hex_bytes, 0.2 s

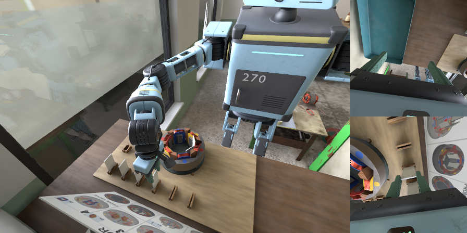R -101 511 317, 0 100 1, -39 0 -92, 39. L 556 246 101, 0 100 0, -92 0 39, 110. Base. Camera 1474, -3 63 78, 100 5 0

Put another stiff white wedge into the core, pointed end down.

7FE7FF65D800800800B98800800800800800800000800800800
